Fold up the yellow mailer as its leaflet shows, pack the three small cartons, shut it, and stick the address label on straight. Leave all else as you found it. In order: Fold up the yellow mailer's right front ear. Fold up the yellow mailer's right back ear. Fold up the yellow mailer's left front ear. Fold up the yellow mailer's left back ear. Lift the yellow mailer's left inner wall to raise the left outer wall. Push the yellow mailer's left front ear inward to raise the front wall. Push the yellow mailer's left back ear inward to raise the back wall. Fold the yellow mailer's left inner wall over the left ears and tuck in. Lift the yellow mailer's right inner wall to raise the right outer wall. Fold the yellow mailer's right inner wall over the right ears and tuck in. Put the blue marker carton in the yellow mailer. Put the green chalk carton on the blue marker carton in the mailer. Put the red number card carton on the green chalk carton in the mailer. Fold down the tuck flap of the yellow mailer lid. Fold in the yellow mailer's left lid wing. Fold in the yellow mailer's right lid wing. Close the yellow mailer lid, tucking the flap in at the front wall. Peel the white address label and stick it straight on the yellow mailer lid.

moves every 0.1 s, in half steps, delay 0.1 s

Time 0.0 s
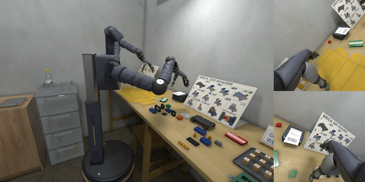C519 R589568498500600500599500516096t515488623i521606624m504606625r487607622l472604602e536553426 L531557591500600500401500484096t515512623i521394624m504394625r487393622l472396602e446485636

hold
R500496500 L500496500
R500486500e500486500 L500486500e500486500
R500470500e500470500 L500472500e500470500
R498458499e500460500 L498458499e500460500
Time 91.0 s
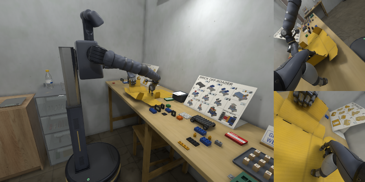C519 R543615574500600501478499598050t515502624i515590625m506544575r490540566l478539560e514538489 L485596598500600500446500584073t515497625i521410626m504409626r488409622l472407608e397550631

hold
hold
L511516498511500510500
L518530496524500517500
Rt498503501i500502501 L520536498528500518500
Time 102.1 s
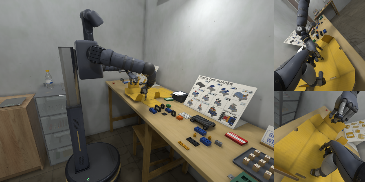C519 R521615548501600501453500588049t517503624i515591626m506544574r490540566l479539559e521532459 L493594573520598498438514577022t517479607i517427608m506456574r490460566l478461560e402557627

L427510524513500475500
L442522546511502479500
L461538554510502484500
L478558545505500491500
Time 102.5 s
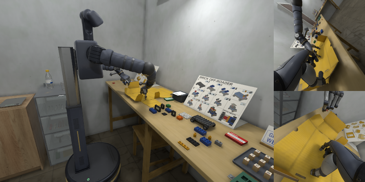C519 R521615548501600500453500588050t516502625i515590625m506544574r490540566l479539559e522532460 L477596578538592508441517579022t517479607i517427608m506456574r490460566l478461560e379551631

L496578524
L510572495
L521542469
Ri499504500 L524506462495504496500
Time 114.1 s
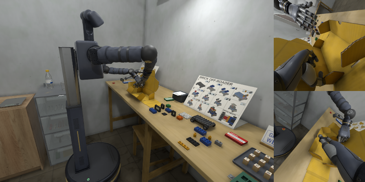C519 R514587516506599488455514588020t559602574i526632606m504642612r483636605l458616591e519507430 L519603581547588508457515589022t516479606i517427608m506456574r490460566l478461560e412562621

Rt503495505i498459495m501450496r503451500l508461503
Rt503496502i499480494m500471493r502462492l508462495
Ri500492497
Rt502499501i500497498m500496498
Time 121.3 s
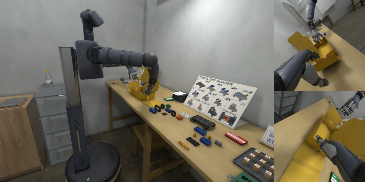C519 R536605524525597499459512590000t564596580i523581606m505585611r487579606l469568591e521517438 L487585612511598482448521583078t515499624i521408625m504404625r487402622l472402606e397547633

L471538541t500487500i500513500m500512500r500512500l500510503
Rm498504503 L493550515496500501500t500493500i500511500m500512500r500512500l500511502
L509556492494500498500t500495500i500505500m500506500r500511500l500511501e503518491
L514554484494500498500t500497500i500502500m500505500r500505500l500504500
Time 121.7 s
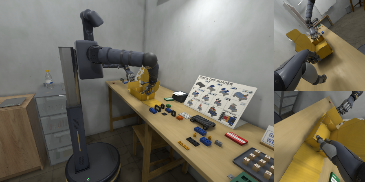C519 R535605525525597499459512590000t564596580i523580605m505585611r487579606l469568591e521517438 L482593618512597480449524583052t515487624i521422625m504419625r488417622l472415609e391548633

L513550486495500496500i500501500m500504500r500504500l500504500
L513552486495500496500t500499500m500501500
Ri502499501 L517540482493500496500t500492500i500506500m500502500
Rm499504503 L519516475491500495500t500499500i500501500m500501500
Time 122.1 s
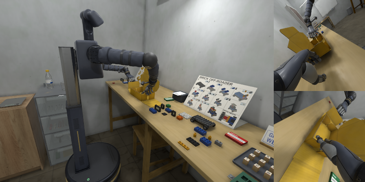C519 R535605524525597499459512590000t564596580i523580605m505585611r487579606l469568591e521516438 L484604615515596476450528582047t515485624i521423625m504422625r488422622l472420609e393553630

L524494468489500494500i500499500
L527484465487500494500
Rm498503503 L527482463484500490500
L529482457480500489500
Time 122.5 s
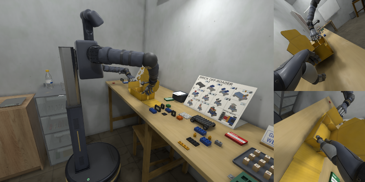C519 R536605524525597499459512590000t564596580i523580605m505584611r487579606l469568591e521517438 L488602607520593468452538579045t515483624i521423625m504423625r488423622l472421609e395557628

L531486453481500487500
Ri503500501 L535494453482500485500
L537502453482500483500e516528478
Rm498505503 L538504456487500483500
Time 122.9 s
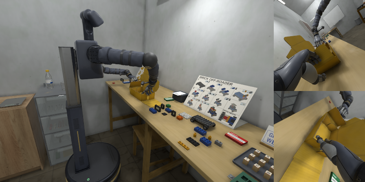C519 R536605524525597499459512590000t564596580i523581605m505583611r487579606l469568591e521517438 L495599597529585455456553573045t515484624i521423625m504423625r488423622l472421609e397562624

Ri503499501 L539506460493500483500
L537508464495500484500
Ri503498501m498506503 L530508472498500489500
L518506485
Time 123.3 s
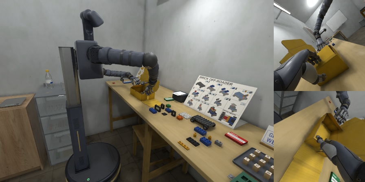C519 R535605524525597499459512590000t564596580i523581605m505583611r487579606l469568591e521517438 L502600588539577450464563569045t515484624i521424625m504423625r488423622l472421609e401568619

L510504497501500498500
hold
hold
Ri503498501 L515506494509500499500
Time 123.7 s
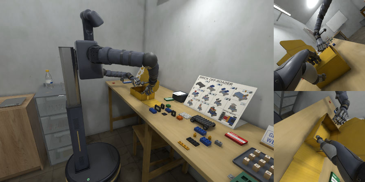C519 R535605524525597499459512590000t564596580i523581605m505584611r487579606l469568591e521517438 L503600587540577450465563569045t515484624i521423625m504423625r488423622l472421609e403569617

L523508487520498498500
L529510484523498499500
Ri503497501 L525510487527500501500
L520510490530504504500i499500501
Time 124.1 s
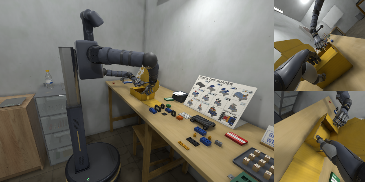C519 R536605524525597499459512590000t564596580i523581605m505584611r487579606l469568591e521517438 L507601585541582461465554577046t515484624i521423625m504423625r488423622l472421609e404568618

L517512493534504505500e519472519
L515512494536504506500
L515512494536504506500i500501500
Ri504499501 L515516494536500506500
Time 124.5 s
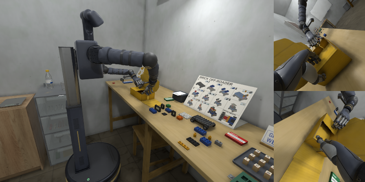C519 R536605524525597499459512590000t564596580i523579605m505584611r487579606l469568591e521517438 L509603584538591482467531589046t515484624i520422626m504423625r488423622l472421609e408563621

L514520496534494505500i501502499
L512520496532490505500
Ri504500501 L512520496531490502500t499499500
L511520498527490501500
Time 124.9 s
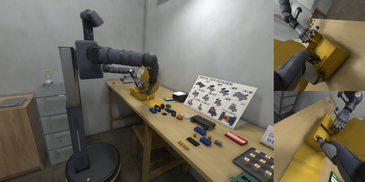C519 R536605524525597499459512590000t564596580i523579605m505584611r487579606l469568591e521517438 L511606584535593507462507592046t515484624i521423625m504423625r488423622l472421609e412559623

L511520499523492499500t499498500
hold
Ri503499500 L506506500504498499500t500497500
L506506502
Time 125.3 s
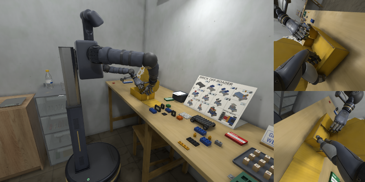C519 R536605524525597499459512590000t564596580i523581605m505584611r487579606l469568591e521517438 L512609584535591521457495590047t515485624i521423625m504423625r488423622l472421609e414559622

hold
Lt500496500
Lt500498500i500500501m500504500r500504500l500503500
Ri503498501 L504510506501502498500t500499500r500505500l500504500
L503516510499502496500m500505500r500505500l500504500
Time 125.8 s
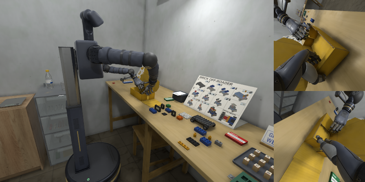C519 R536605524525597499459512590000t564596580i523581605m505584611r487579606l469568591e521517438 L512609584535591522457495590046t515485624i521423625m504424625r488424622l472421609e414559622

L503518510499500496500m500505500r500505500l500504500
L502516511501500496500i500500499r500505500l500505500
L502514511504500495500t500498500i500503499m500499500r500503500
L503514510t501492499i500506499m500501499
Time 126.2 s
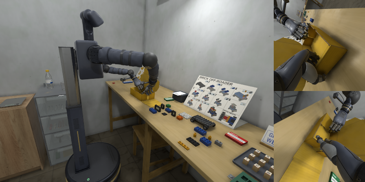C519 R536605524525597499459512590000t564596580i523580605m505584611r487579606l469568591e521517438 L512611585538590522458496591043t515484624i521423626m504429625r488430622l472427609e412560622

Ri502498501m498506503 L502510507501500496500
L502508507501500496500t500493499i500505500m500502500r500501500l501501500
L502508507503500497500i500505500m500502501r500502500l501502500
Ri503499502 L502508507503500497500t500497500i500505500m500502501r500502500l500503500
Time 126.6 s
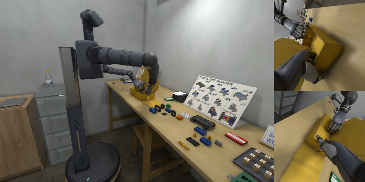C519 R536605524525597499459512590000t564596580i523580605m505585611r487579606l469568591e521517438 L512613587541588523457496590034t516476624i521426625m504430624r488432622l472429609e410561622

Rm498504503 L502506507t500496499i499506499m500503499r500503500l500503500
L501506509501500498500t500494499i499507499m500504499r500503500l500503500
L502504507501500498500t500494499i500507499m500504499l500503500
L502504507t500494499i500507499
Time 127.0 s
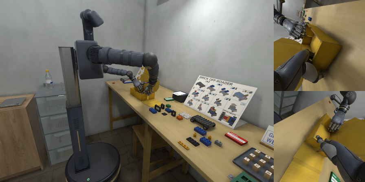C519 R536605524525597499459512590000t564596580i523580606m504585611r487579606l469568591e521517438 L511613588543587524458496590026t516472623i521429625m504432625r488435622l472433609e409561622

Rm499503503 L501504509t501493499i500508499m500504499r500502500
Ri503498500 L501506509503500499500t501492498i499509498m500505499l500501500
L501506509t501492498i499511498m500506499r500502500l500502500
L501506511t500492498i500512498m500507499
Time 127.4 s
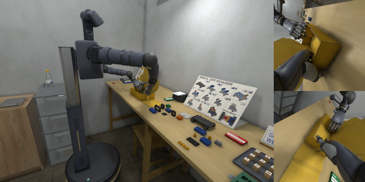C519 R536605524525597499459512590000t564596580i523580606m505585611r487579606l469568591e521517438 L511613588545586525458496591023t516469623i521429625m504433625r488437622l472435609e408561623

Rm499503503 Lt501491497i500512497m501507498
Lt501489497i500513497m501508497r500503499
hold
Lt501487496i499514497r500503499
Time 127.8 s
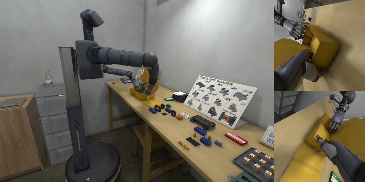C519 R536605524525597499459512590000t564596580i523580605m505584611r487579606l469568591e521517438 L511613588545586525458496591022t516468623i521430625m504434625r488438622l472437609e407561623

Ri503499501 Lm500508497
Rm499505502 Lt501485495i499515496
Ri503500501 Lm500509497
Lt501484494i500516496
